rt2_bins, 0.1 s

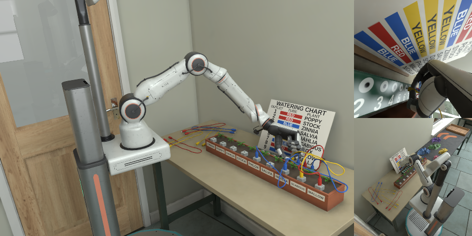R 708 -346 854, -29 -66 -69, 92 -40 0, 0, tips 23 51 155, 26 78 157, 9 64 89, -14 61 79, -31 60 72. Base. Camera -261 -1296 1558, 36 87 -33, 90 -41 -10

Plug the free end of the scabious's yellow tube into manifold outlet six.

0 128 129 128 128 128 128 255 129 129 127 128 127 127 128 128 128 128 128 128 128 128 128 128 128 128
